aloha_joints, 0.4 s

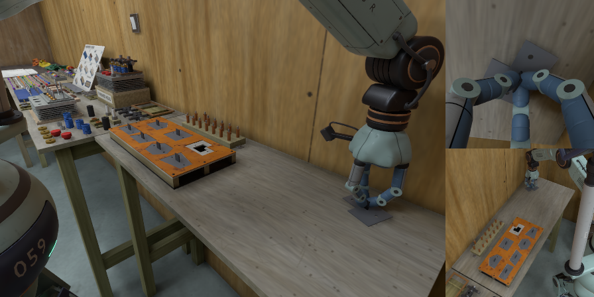R joints -9 58 61 -2 53 -9, 622 107 -11, 0 0 -100, 95 33 0, 0, tips 0 -8 146, 6 4 145, -6 5 144. Torso joints 279. Base. Camera 343 -292 289, 2 91 -42, 100 -3 -2
[-0.164, 1.017, 1.068, -0.030, 0.924, -0.150, 0.00, 0.000, -0.008, 0.146, 0.006, 0.004, 0.145, -0.006, 0.005, 0.144, 0.279, 0.000, 0.000, 0.000]

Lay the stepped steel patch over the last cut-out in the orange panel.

[-0.165, 1.004, 1.078, -0.030, 0.927, -0.149, 0.25, 0.000, 0.021, 0.124, -0.025, -0.015, 0.114, 0.023, -0.014, 0.116, 0.279, 0.000, 0.000, 0.000]
